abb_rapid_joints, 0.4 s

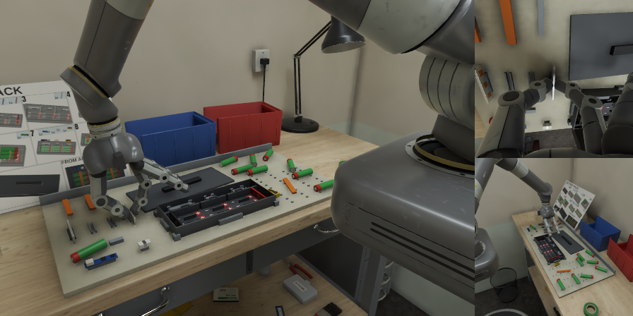R joints -53 55 -33 90 12 57 94, 579 272 39, -1 -13 -99, -13 -98 13, 1, tips 0 -14 176, 30 124 158, 0 10 178, -30 124 158. Torso joints 835. Base. Camera -79 515 436, 71 -59 -39, -64 -77 1
MoveAbsJ [-53.4,54.6,-33.1,89.6,12.1,57.4,94.0], vmax, fine, tool0;
g_MoveTo 0.6;
Set_thumb [0.0,-13.6,175.9];
Set_index [30.3,124.2,157.5];
Set_middle [0.0,10.3,178.2];
Set_ring [-30.3,124.0,157.6];
Set_torso [834.6];
Set_base [0.0,0.0,0.0];

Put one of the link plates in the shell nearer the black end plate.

MoveAbsJ [-53.6,54.0,-33.4,89.8,11.6,58.0,93.9], vmax, fine, tool0;
g_MoveTo 0.0;
Set_thumb [0.0,-8.6,173.7];
Set_index [30.3,111.9,167.1];
Set_middle [0.0,2.6,175.2];
Set_ring [-30.3,110.8,168.0];
Set_base [0.2,0.0,0.0];
